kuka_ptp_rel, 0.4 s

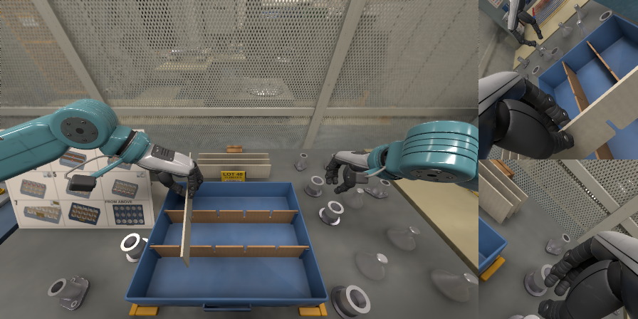R joints 96 71 -82 137 60 -80 68, 438 -259 1015, 0 0 -100, 100 0 0, 16, tips 15 31 124, 24 62 125, 6 62 125. L joints 88 57 -70 124 101 -64 -15, 398 128 1035, 2 -5 -100, -17 98 -5, 0, tips 15 -41 124, 24 -55 126, 5 -55 125. Torso joints 288. Base. Head 0 41. Camera 159 0 1351, 75 0 -66, 0 -100 0

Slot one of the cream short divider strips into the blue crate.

R: PTP_REL {A1 0.03, A2 0.01, A3 0.02, A4 0.08, A5 0.01, A6 -0.05, A7 0.05}
R: GRIP(15.7)
L: PTP_REL {A1 -3.19, A2 3.70, A3 1.02, A4 4.13, A5 4.02, A6 -0.51, A7 -8.76}
